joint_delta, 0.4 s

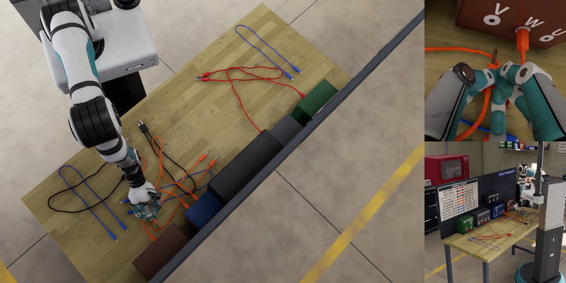R joints 0 72 116 1 -58 108, 581 1 53, 76 -1 -65, -21 -95 -24, 3, tips 0 -7 144, 9 -3 144, 5 6 144, -4 13 146, -16 -9 144. Torso joints 932. Base. Camera 759 124 1351, -27 15 -95, 37 93 4

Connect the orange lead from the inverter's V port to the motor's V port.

R566516488334455468507t500516489i477507482m487482483r513475480l521512485
